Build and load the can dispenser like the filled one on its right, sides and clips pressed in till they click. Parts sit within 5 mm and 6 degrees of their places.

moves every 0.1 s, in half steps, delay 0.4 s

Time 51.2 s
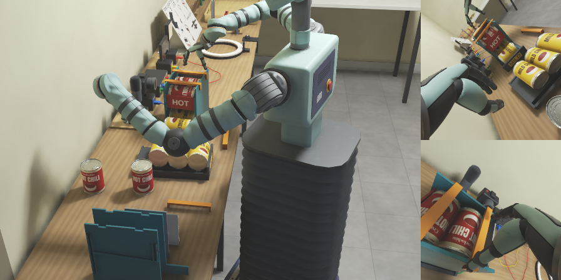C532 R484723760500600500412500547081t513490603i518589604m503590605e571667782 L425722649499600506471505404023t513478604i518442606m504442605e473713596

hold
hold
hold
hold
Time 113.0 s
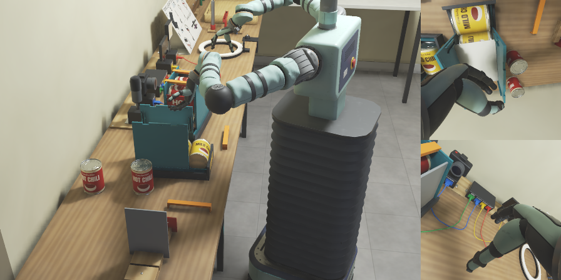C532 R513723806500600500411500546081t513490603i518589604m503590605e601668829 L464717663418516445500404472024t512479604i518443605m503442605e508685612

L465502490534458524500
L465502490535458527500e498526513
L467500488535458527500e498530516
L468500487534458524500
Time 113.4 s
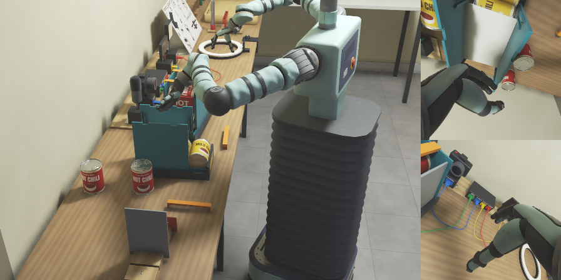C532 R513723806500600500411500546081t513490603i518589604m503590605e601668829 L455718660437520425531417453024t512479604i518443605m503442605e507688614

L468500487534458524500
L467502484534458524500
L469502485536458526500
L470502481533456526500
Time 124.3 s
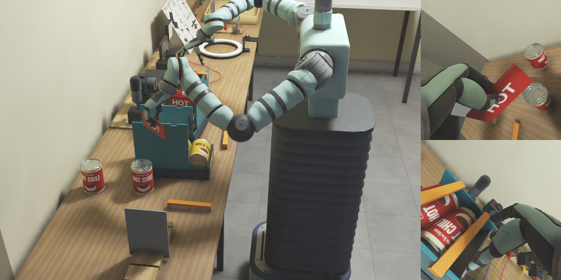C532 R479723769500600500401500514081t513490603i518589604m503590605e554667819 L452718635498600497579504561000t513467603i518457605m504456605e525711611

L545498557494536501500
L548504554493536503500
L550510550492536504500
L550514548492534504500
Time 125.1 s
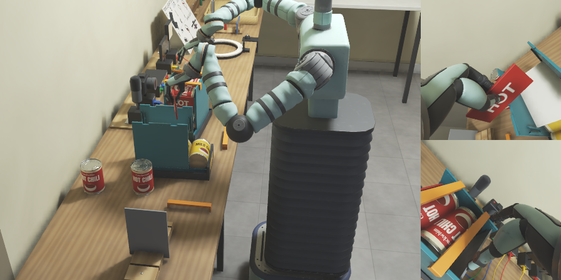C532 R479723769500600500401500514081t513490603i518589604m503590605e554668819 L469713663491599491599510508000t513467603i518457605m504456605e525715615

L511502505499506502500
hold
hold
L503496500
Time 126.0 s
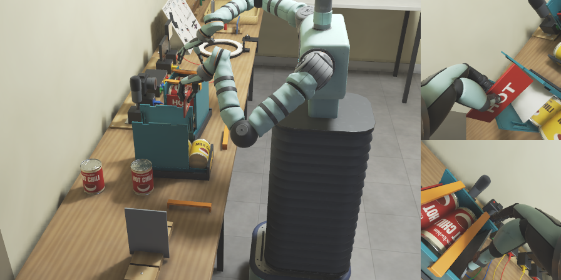C532 R479723769500600500401500514081t513490603i518589604m503590605e554668819 L478717671485598488598513485000t513467603i518457605m504456605e528719614

L504510498t505463475m501517489
L501514498
L502516501
L504508508
L505500513
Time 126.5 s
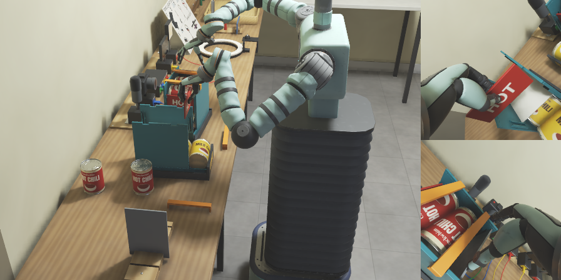C532 R479723769500600500401500514081t513490603i518589604m503590605e554668819 L479718670485598489598513485000t513467603i518457605m504456605e529720614

L503502507506500499500
L502504497511500498500
L503506492513500499500
L503512492513500499500
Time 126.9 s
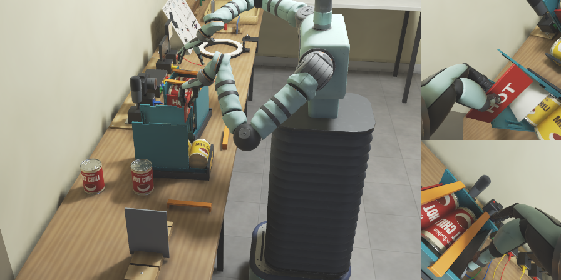C532 R479723769500600500401500514081t513490603i518589604m503590605e554668819 L479722671485598489598513485000t513467603i518457605m503457605e530721614

L502536494
L501556496
L502550497502500501500
L504532498
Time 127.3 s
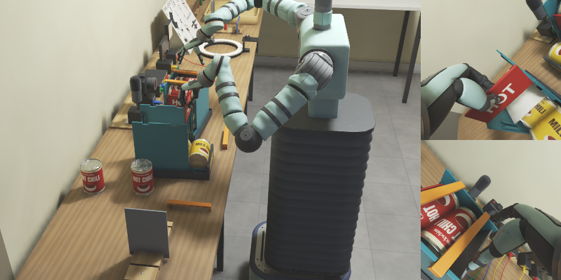C532 R479723769500600500401500514081t513490603i518589604m503590605e554668819 L479723671486599495598513486000t513467603i518457605m503457605e532723612

L503514500
hold
hold
hold
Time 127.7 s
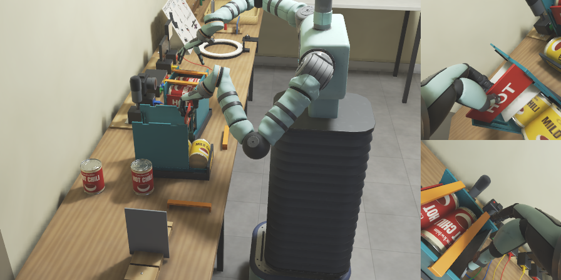C532 R479723769500600500401500514081t513490603i518589604m503590605e554668819 L479733670486599499598514487000t513467603i518457605m503457605e539727609

L501512498
L501532498
L503542500
L503544500500502500500
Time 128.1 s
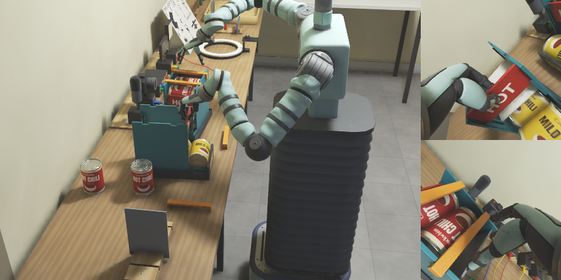C532 R479723769500600500401500514081t513490603i518589604m503590605e554668819 L479735670486599499598514487000t513467603i518457605m503457605e540728609

L501534498
L503520500t504471484i498522488m501513492
L503508500t501489496i499508497m500505498
Lt500501500i500499500m500499500
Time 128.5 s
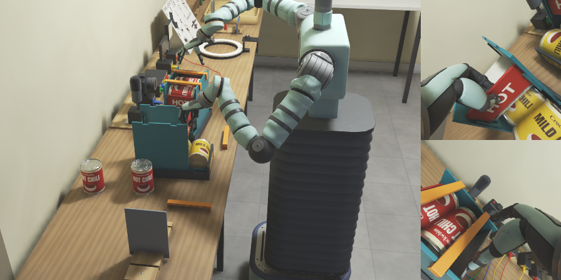C532 R479723769500600500401500514081t513490603i518589604m503590605e554668819 L479743670486599499598514487000t513467603i518457605m503457605e542730608

Lt500501500
Lt500501499i500498499m500498499
Lt500501499i500498499m500498499
Lt500505500i500494500m500493500
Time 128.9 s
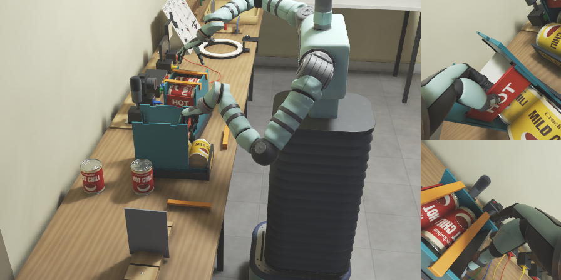C532 R479723769500600500401500514081t513490603i518589604m503590605e554668819 L479748670486599499598514486000t513468603i517456605m503456605e545731607

Lt500509501i500490500m500490500
Lt500507501i500492500
Lt500504501i500495500m500495500
hold
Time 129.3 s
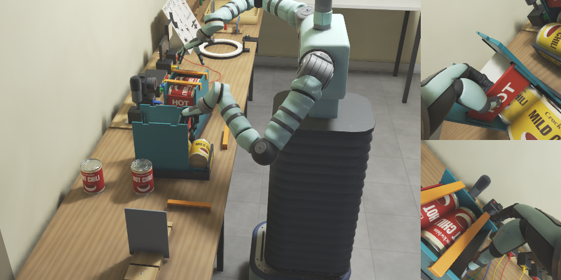C532 R479723769500600500401500514081t513490603i518589604m503590605e554668819 L479748670486599499598514486004t513470603i518453605m503453605e545731607

hold
L503480500
L501460498t500499500
L501436498501500498500
L498418496t500503500i500496500m500497500
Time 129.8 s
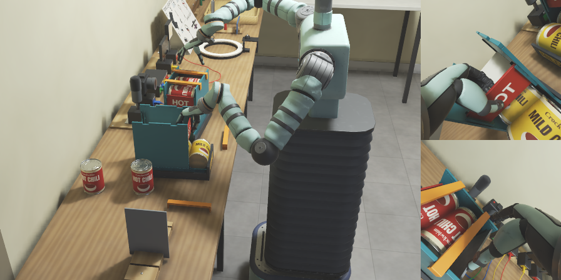C532 R479723769500600500401500514081t513490603i518589604m503590605e554668819 L479748670486599499598514486021t513478604i518445605m503444605e545731607

L490412483t500509500i500491500m500491500
L479414468t500514500i500486500m500486500
L464432447t500518500i500483500m500483500
L452456429t500519500i500482500m500482500
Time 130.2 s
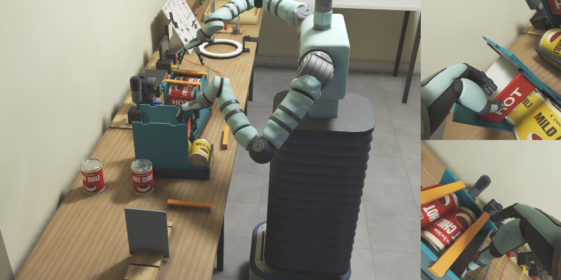C532 R479723769500600500401500514081t513490603i518589604m503590605e554668819 L478740670486599500598513486020t513477604i518444605m503444605e542729608

L446482420502498501500t500519499i500482500m500481500
L444502416509496501500t500516498i500486499m500484500
L444514416522492501500i500491499
L446524417536488501500t500505499
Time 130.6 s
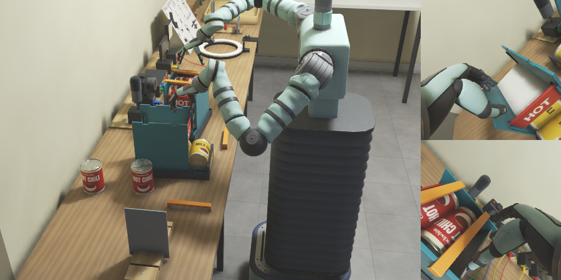C532 R479723769500600500401500514081t513490603i518589604m503590605e554668819 L473722663487599500598513486045t513489605i518431605m503431605e535721606

L448534418545484503500
L451544421548482502500e530534506
L455558429550480502500
L463572439552480500500
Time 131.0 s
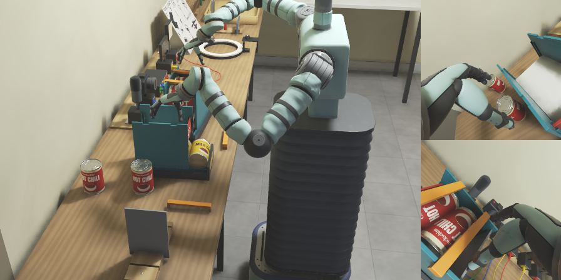C532 R479723769500600500401500514081t513490603i518589604m503590605e554668819 L461722645487599508599513490081t513509603i518412605m503411605e539719599

L473586451552480500500
L483596466552480503500
L491600479550480502500
L497602490547482499500
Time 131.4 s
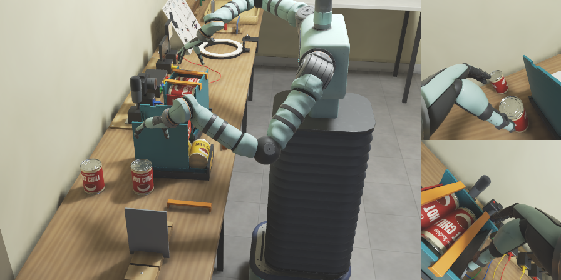C532 R479723769500600500401500514081t513490603i518589604m503590605e554667819 L449732629484590541599514508081t513511603i518411604m503410605e546725599

L501590498539486501500
L503574502529488501500
L503552502520492500500
L503532502512496501500
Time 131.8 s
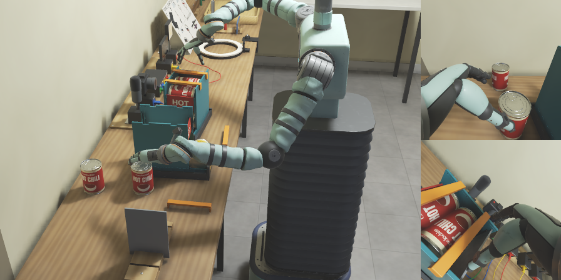C532 R479723769500600500401500514081t513490603i518589604m503590605e554668819 L444751621476567570596508526081t513511603i518411604m503410605e549733605

L503514502504498501500
hold
hold
hold
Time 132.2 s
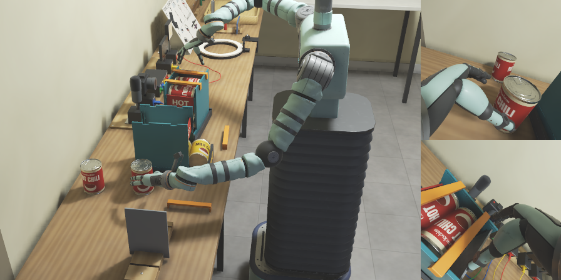C532 R479723769500600500401500514081t513490603i518589604m503590605e554667819 L443768621469549582594500535081t513511603i518411604m503410605e549737613

hold
hold
hold
L497502510
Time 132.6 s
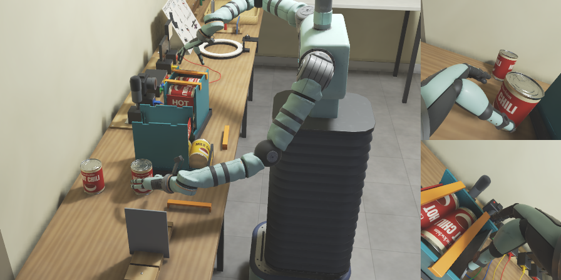C532 R479723769500600500401500514081t513490603i518589604m503590605e554667819 L444770621468547582593500536081t513511603i518411604m503410605e548737614

L492508521
L490514532
L487516540
L488518538
L488514533
L494510525
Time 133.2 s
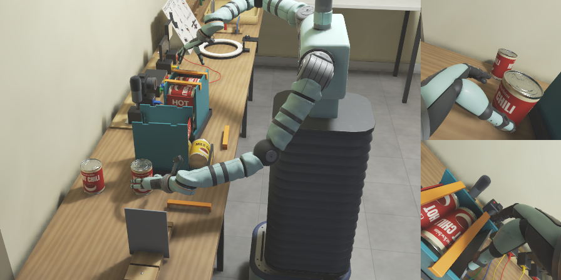C532 R479723769500600500401500514081t513490603i518589604m503590605e554667819 L442771623468547582593500536081t513511603i518411604m503410605e547737615

L497504515
L500502507
hold
hold
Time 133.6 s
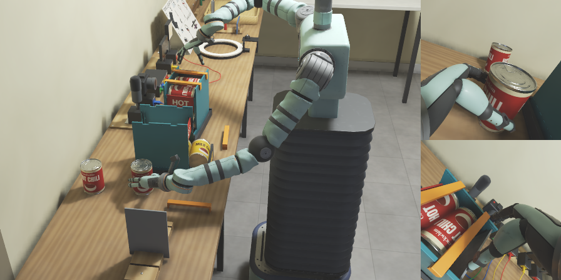C532 R479723769500600500401500514081t513490603i518589604m503590605e554667819 L439776631468547582593500536081t513511603i518411604m503410605e543737620

Lt500492501i500506501m501503500
Lt500486501i500511501m501509500
Lt500484501i500515501m500512500
Lt500488500i500512500m500512500
Lt500500501i500499500
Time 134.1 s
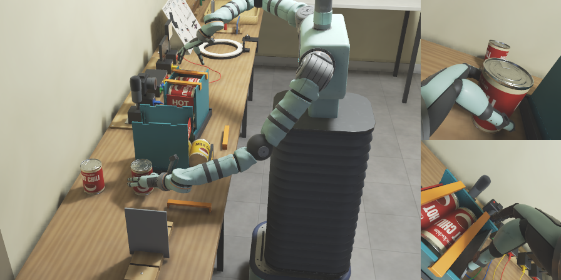C532 R479723769500600500401500514081t513490603i518589604m503590605e554667819 L438777633468547582593500536081t513511603i518411604m503410605e542736622

Lt500480500i500513501m500505500
Lt502460495i499526500m500511500
Lt504445486i499535497m500516499
L502492501t504447486
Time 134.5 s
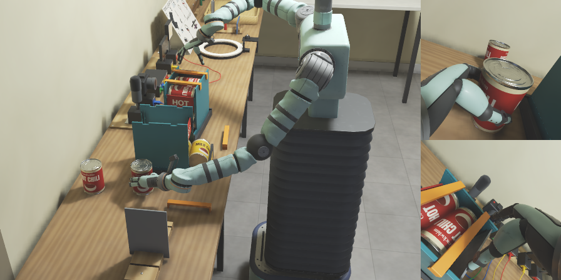C532 R479723769500600500401500514081t513490603i518589604m503590605e554667819 L438777633468547582593500536070t513501604i518419605m503419605e542736622

L502478501i499536496m501517498
L503462500m501518498
L504460498
L503462500
L504474501
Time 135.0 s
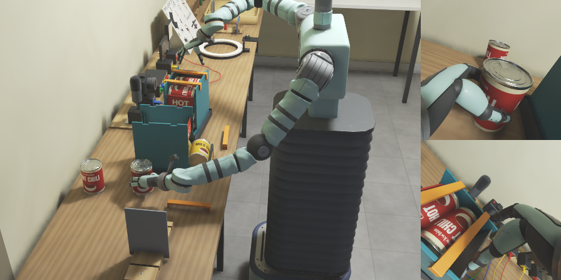C532 R479723769500600500401500514081t513490603i518589604m503590605e554667819 L438777633468547582593500536068t512499605i518419605m503419605e542736622

hold
hold
hold
L503476500496500499500
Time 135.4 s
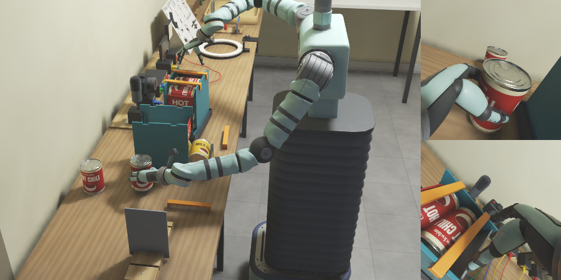C532 R479723769500600500401500514081t513490603i518589604m503590605e554667819 L438770633468547582593500536068t510499604i517419605m503418605e545737619

L503456500488502499500t508449486
L503436502480504500500e503494482
L503418502473504500500e499490477
L503404502467506498500e491480471
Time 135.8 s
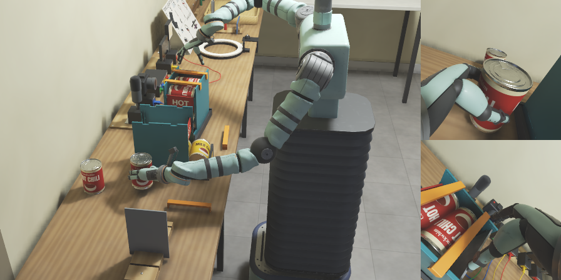C532 R479723769500600500401500514081t513490603i518589604m503590605e554667819 L438769633468547582593500536068t510499604i517419605m503418605e545738619

L503394502460506498500
L502390504455506497500
L503390507453508496500
L508390513452510498500
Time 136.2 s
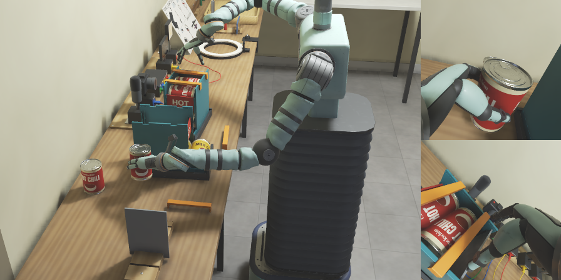C532 R479723769500600500401500514081t513490603i518589604m503590605e554667819 L438757633470559575594504534068t512499605i517419605m503419605e547737615

L514392522451508497500
L522400538449508496500
L532410552449510496500
L543428567449510496500e454464531
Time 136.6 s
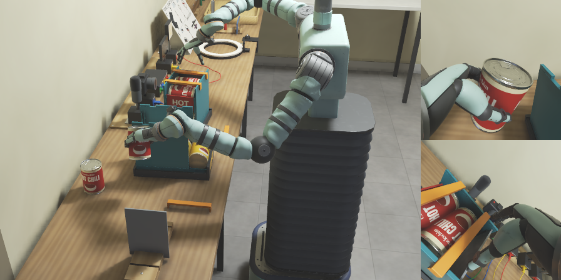C532 R479723769500600500401500514081t513490603i518589604m503590605e554667819 L439736633475582552596512527068t513499605i517419605m503419605e541729608

L549446579451508497500
L553464587452508495500
L557480589452510495500
L557496589455510495500
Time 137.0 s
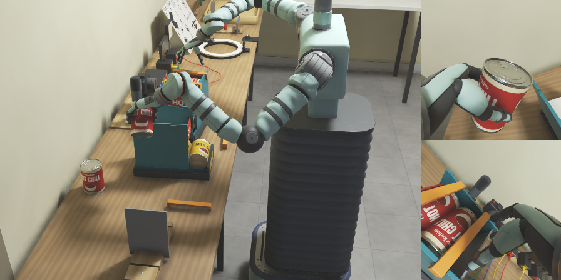C532 R479723769500600500401500514081t513490603i518589604m503590605e554667819 L443716640480596519597517515067t514499605i517419605m503419605e531717607

L554512586459508495500t502450486
L544528569465506497500
L531538546473506496500
L517534524482504497500t501452488i499535497m500517499
